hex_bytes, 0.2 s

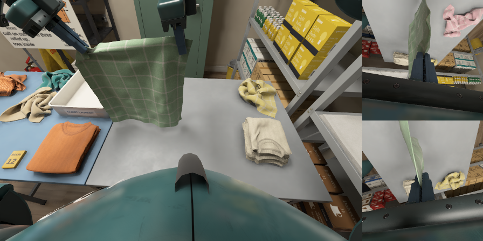R 3 180 388, 18 97 13, 3 -13 99, 2. L -267 183 402, 50 86 10, 2 -13 99, 2. Base. Head 3 51. Camera 1350, 0 78 63, 100 0 0

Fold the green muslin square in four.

7E278F84782882E7FCFED7FC78B84182B82D7F4FC9800800800800800
